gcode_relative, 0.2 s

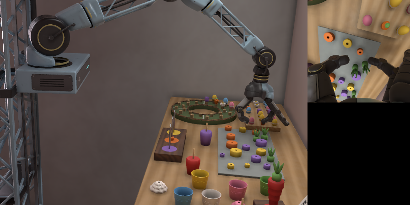R 877 142 65, -2 0 -100, 100 4 -2, 50, tips 0 -38 160, 30 125 157, 0 36 162, -30 122 159. Base. Camera 416 -1494 636, 2 96 -29, 100 -1 3

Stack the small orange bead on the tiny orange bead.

G91 G1 X3.1 Y1.0 Z-2.4 A0.1 B-0.5 C0.4 S51.2
